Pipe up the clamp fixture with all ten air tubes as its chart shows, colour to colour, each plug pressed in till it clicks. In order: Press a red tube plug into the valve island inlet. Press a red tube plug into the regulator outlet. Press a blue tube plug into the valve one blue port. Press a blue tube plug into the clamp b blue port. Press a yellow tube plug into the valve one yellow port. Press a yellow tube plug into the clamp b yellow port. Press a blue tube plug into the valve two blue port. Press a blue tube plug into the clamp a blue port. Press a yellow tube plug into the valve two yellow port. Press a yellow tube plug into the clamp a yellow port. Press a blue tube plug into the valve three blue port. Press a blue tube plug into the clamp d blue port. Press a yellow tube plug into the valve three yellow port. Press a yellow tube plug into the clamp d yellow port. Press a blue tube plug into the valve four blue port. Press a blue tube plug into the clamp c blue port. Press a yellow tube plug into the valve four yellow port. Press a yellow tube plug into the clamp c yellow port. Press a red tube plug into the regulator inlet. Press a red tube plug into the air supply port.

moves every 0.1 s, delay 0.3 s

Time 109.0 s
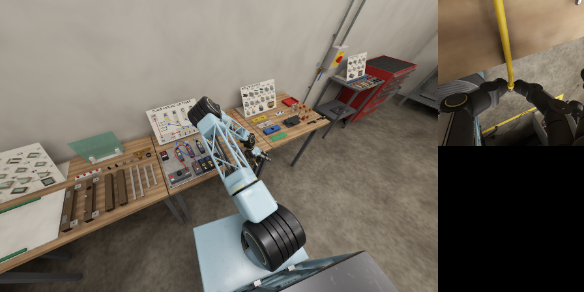C549 R574747423538592490591465523006t500484674i530607669m500513677r470607671e483599384 E483549

R504467496500493508500
R505460495500491510500
R505457494499490511500e541442489
R505454494499490511500e540445485
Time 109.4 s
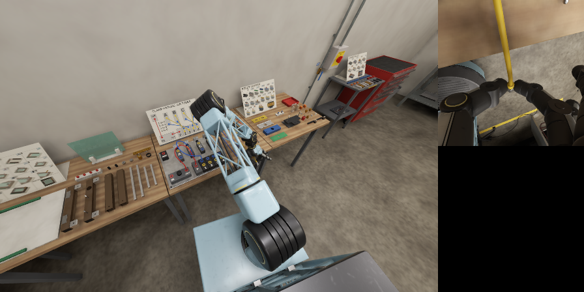C549 R574742423535593492591469527006t500484674i530599674m500513677r470603673e487591384 E483549

R504451494499489512500e541445480
R505448494499487512500
R506446494499485511500
R505443495500484510500
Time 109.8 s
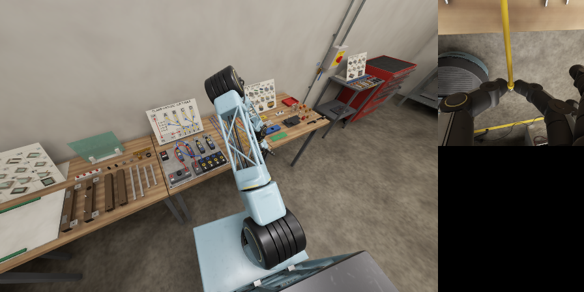C549 R576722420520598496589484542006t500484674i530595675m500513677r470603673e504567379 E483549

R504441495501483509500
R504440495502481508500
R503439496503479508500
R503435497504477508500e524462455
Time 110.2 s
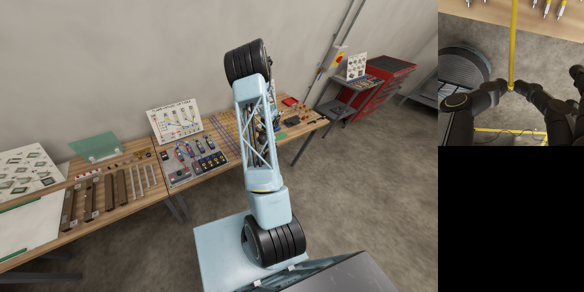C549 R578699418506600499579496561006t500484674i530595675m500513677r470603673e520544367 E483549

R504431497504475508500
R503429496504474509500
R502430497503474510500
R500437496502474510500
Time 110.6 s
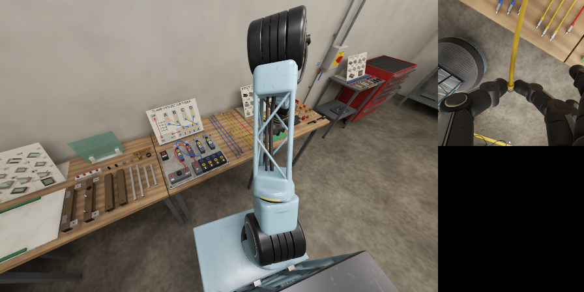C549 R579672416494600505556499583006t500484674i530595675m500513677r470603673e531526348 E483549

R495447493502474511500
R488461489501474513500
R481475485499474515500
R472493481498474517500
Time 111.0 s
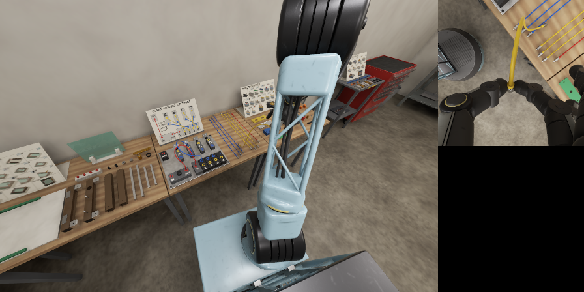C549 R578645414479598505521499598006t500484674i530595675m500513677r470603673e540515330 E483549

R464508477496474518500
R458519473495475519500e504512524
R455527472493475518500
R453533475492478516500
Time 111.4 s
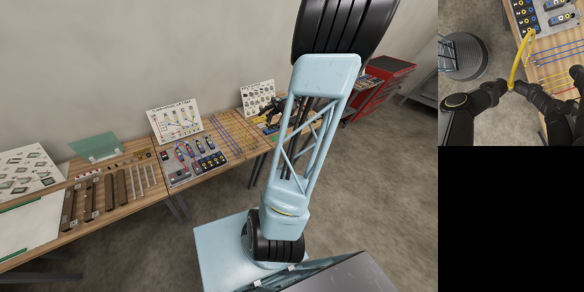C549 R569636407459591494484500599006t500484674i530595675m500513677r470603673e545513326 E483549

R453536477492482513500
R453540480494487510500
R453544484495491508500
R453548488
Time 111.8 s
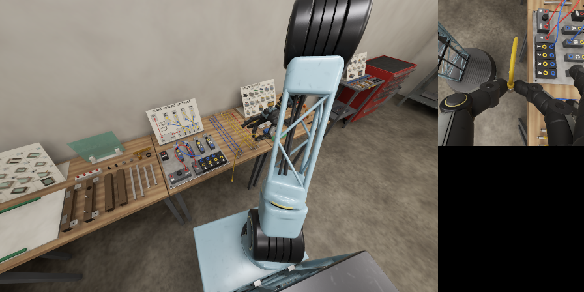C549 R550647395446578470452500588006t500484674i530595675m500513677r470603673e546518336 E483549

R454551491498499502500
R454551492500502501500e485521527
R455551494500504500500
R456548499500506500500
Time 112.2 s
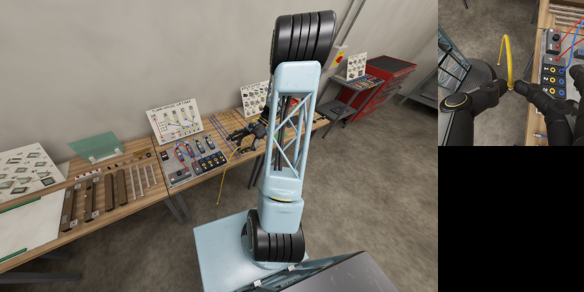C549 R530666389443571459442500581006t500484674i530595675m500513677r470603673e543526348 E483549

R458544504501508500500
R461537512501510499500
R463530518501513499500
R465523526501516499500
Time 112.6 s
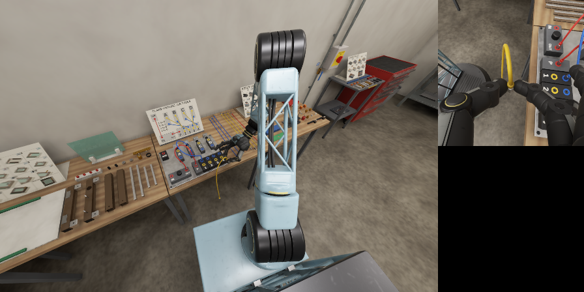C549 R511687388440570461446501584006t500484674i530595675m500513677r470603673e537536361 E483549

R467518531501517500500e491513511
R469515532501517500500
R469514528501516499500
R471514522501513499500
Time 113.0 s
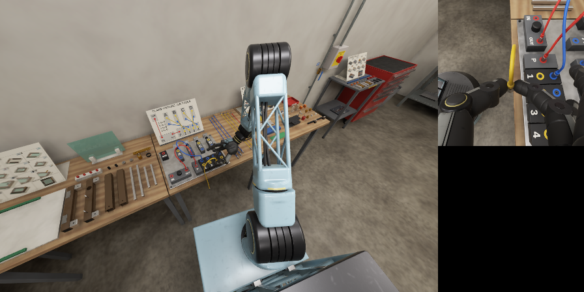C549 R495699397435571473463501593006t500484674i530595676m500513677r470603673e533544368 E483549

R473515516501510500500
R475516509
R478515503500504500500
R482512499
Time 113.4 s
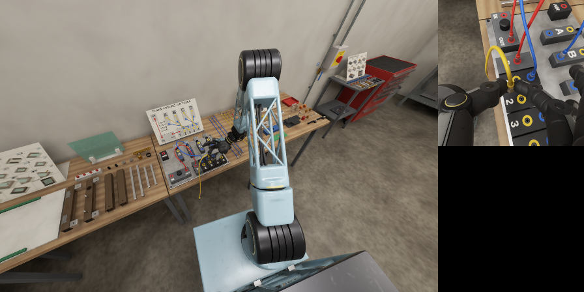C549 R484705407432572485479502598006t500484674i530595676m500513677r470603673e529549372 E483549

R485509498501501500500
R490507499
R494505499
hold
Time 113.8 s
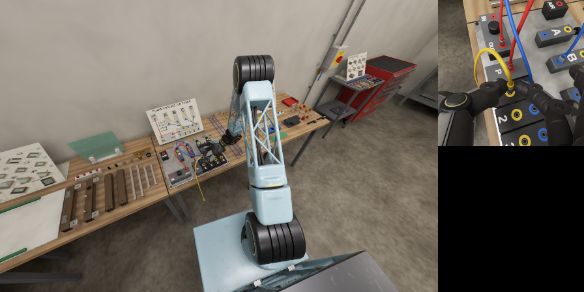C549 R474711409431571488485502599006t500484674i530595676m500513677r470603673e526554376 E483549

R499500500
hold
hold
hold
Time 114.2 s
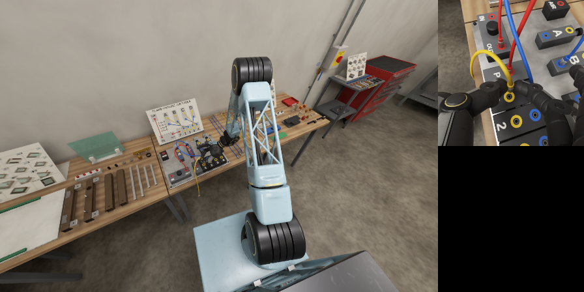C549 R471713408431572489485501599006t500484674i530595676m500513677r470603673e525555377 E483549

hold
hold
hold
hold
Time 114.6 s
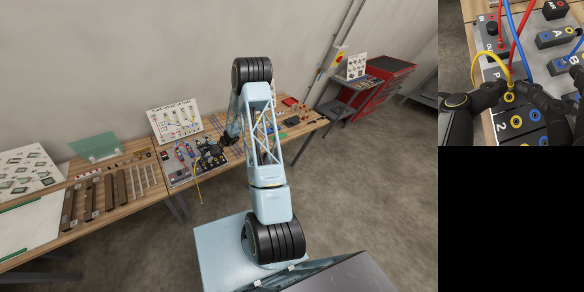C549 R471713408431572489485501599006t500484674i530595676m500513677r470603673e525555377 E483549

hold
hold
hold
hold
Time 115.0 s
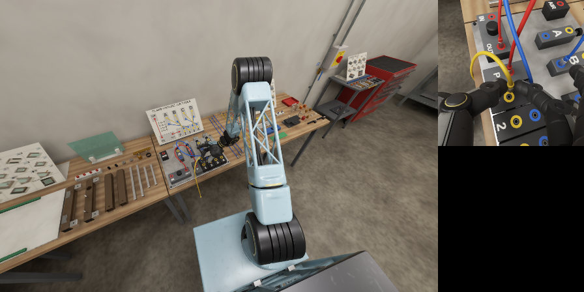C549 R471713408431572489485501599006t500484674i530595676m500513677r470603673e525555377 E483549

hold
hold
hold
hold
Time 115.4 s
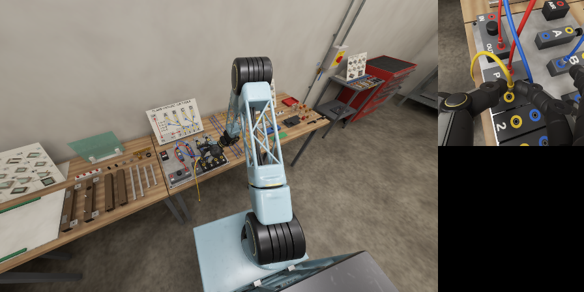C549 R471713408431572489485501599006t500484674i530595676m500513677r470603673e525555377 E483549

hold
hold
hold
hold
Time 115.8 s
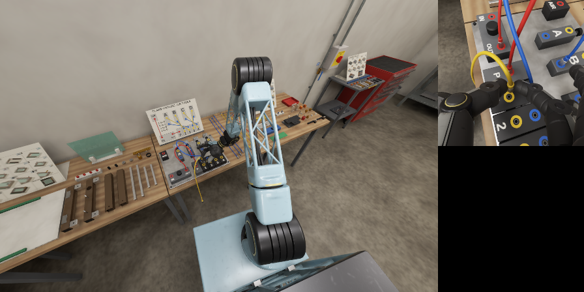C549 R471713408431572489485501599006t500484674i530595676m500513677r470603673e525555377 E483549

hold
hold
hold
hold
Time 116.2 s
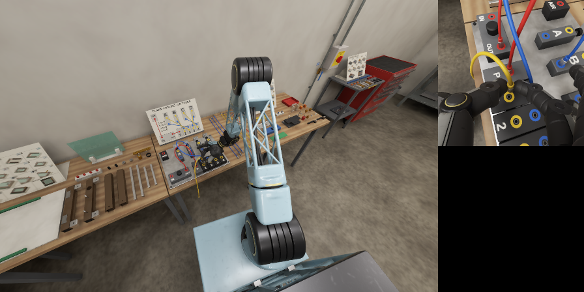C549 R471713408431572489485501599006t500484674i530595676m500513677r470603673e525555377 E483549

hold
hold
hold
hold
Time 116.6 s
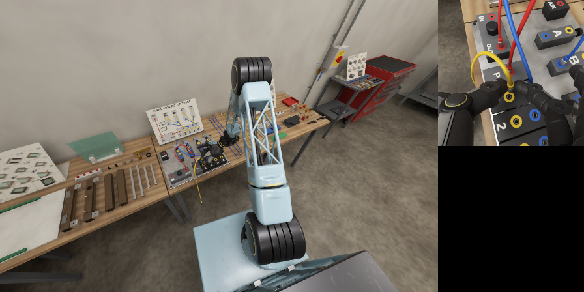C549 R471713408431572489485501599006t500484674i530595676m500513677r470603673e525555377 E483549

hold
hold
hold
hold
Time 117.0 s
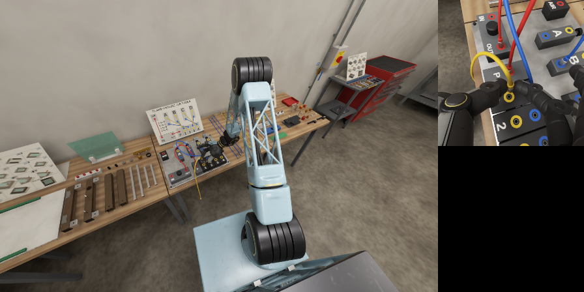C549 R471713408431572489485501599006t500484674i530595676m500513677r470603673e525555377 E483549

hold
hold
hold
hold
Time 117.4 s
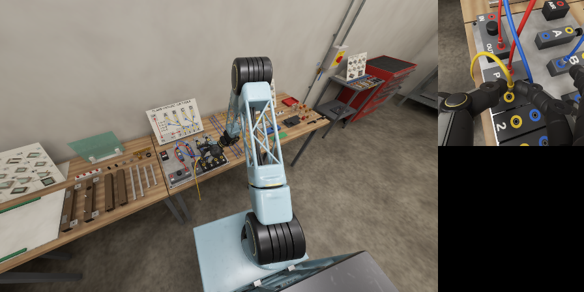C549 R471713408431572489485501599006t500484674i530595676m500513677r470603673e525555377 E483549

hold
hold
hold
R502503500
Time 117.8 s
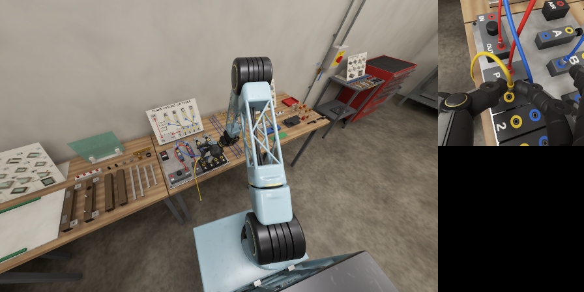C549 R471713408431572489485501599006t500484674i530595676m500513677r470603673e525555377 E483549

R503507500499500501500e499507505
R504512500499500502500
R504515500499500502500
R505515500
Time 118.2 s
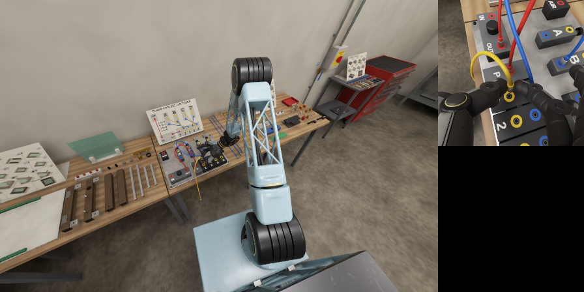C549 R472714408431571489485501599006t500484674i530595676m500513677r470603673e525556377 E483549

R503512501
R501510500
R500509499
R500509500
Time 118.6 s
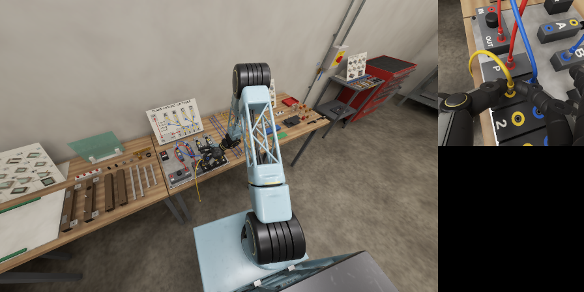C549 R473720408429570488485502599006t500484674i530595676m500513677r470603673e526561381 E483549

R500509500
R500509500
R499508500i500499501m500465480r500505497
hold
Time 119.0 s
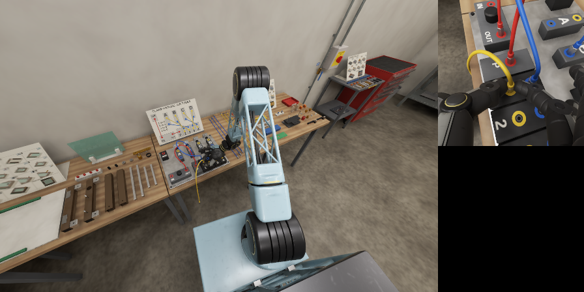C549 R473723409429570488485502599006t500484674i530595676m500513677r470603673e526564383 E483549

hold
R500505500
hold
hold
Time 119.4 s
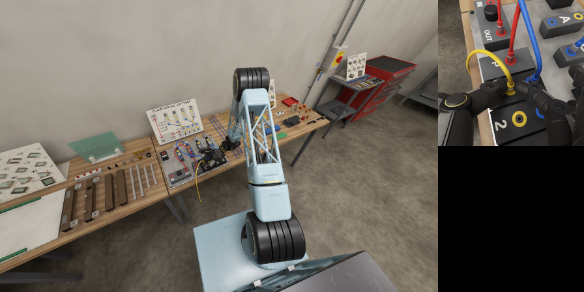C549 R473724409429570488485502599006t500484674i530595676m500513677r470606672e527566384 E483549

hold
hold
hold
R500503500t500519492m500468483
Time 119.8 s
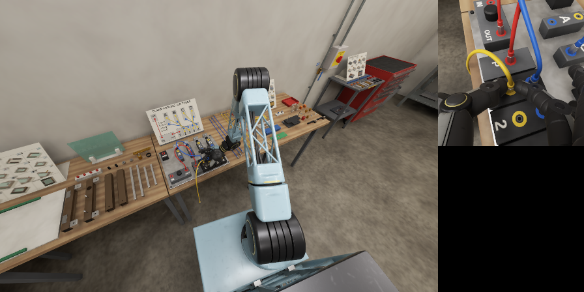C549 R473724409429570488485502599006t500484674i530594676m500513677r470608671e527566384 E483549

R500501500t500509497m500485494
R500501500t500499500m500499500
Rm500501500
hold
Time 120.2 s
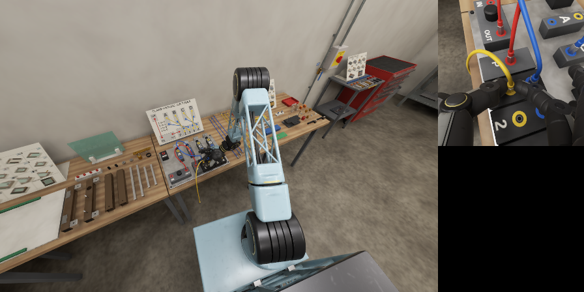C549 R473724408429570488485502599006t500484674i530594676m500513677r470608670e527565384 E483549

Rt500500499m500500499
Rt500499499m500501499
Rt500496500m500503500
Rt500496500m500503500
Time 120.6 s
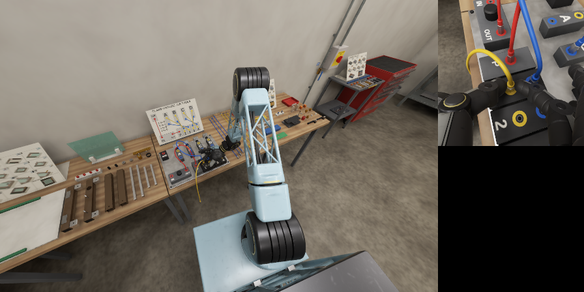C549 R473724408429570488485502599011t500482675i530594676m500515678r470608670e527565383 E483549

Ri500502499r500501499
Ri500515492m500503500r500508494
R500499500t500499501i500517491r500511492
R502498501i500517490m500502500r500511492
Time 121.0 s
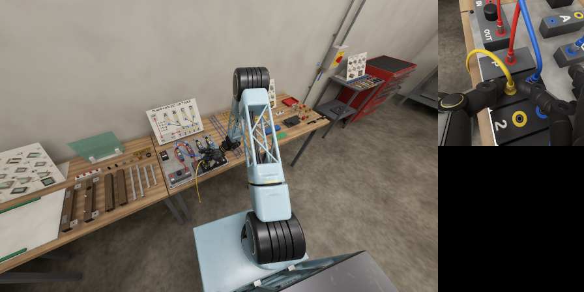C549 R473724408429570488485502599017t500478675i530594676m500518678r470608670e527566383 E483549

R505495501t500499501i500515489r500506495
R512489502i500513490r500505496
R519481502i500510492r500507494
R527472501500498501500r500507493e509480488
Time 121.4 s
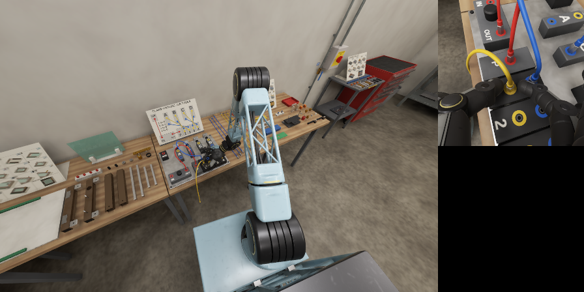C549 R474724409430570488485502599020t500477675i530612667m500520678r470616664e527565383 E483549

R533465499500495501500i500503498
R538459492499489502500m500501500r500504496
R541454484499482503500t500499500r500505496
R541451475499476504500
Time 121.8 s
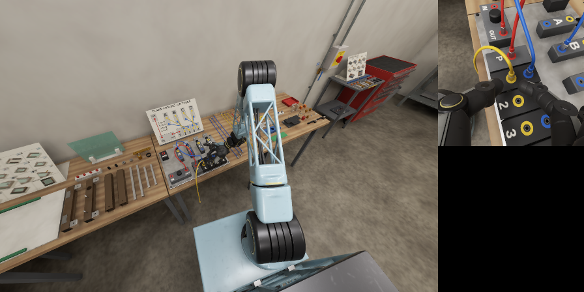C549 R483714409429569487484501599021t500476676i530624658m500521678r470621660e530559380 E483549

R537451469498471504500e504478483
R527456465497467504500r500501499e496484486
R516462464496465504500e489489490
R499472464496464503500e479495494
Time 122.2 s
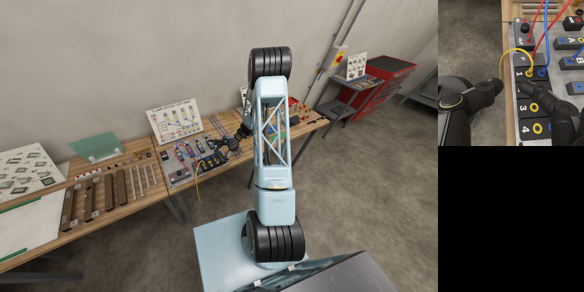C549 R497697402431567472463500593022t500476676i530625657m500522678r470624658e536547371 E483549

R484481464495462503500e470499497
R470489463495461502500e461504498
R462493463496460501500e454505497
R458495462496460500500e449505494
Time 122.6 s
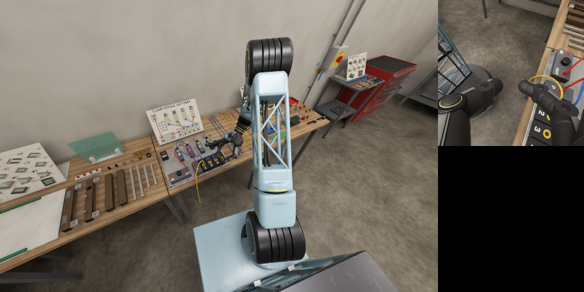C549 R504680385452562438421499561023t500475676i530625657m500522678r470625657e532541366 E483549

R457496461496460500500e447506491
R457497461496461500500e446506487
R458498461497461499500
R461503464498461499500
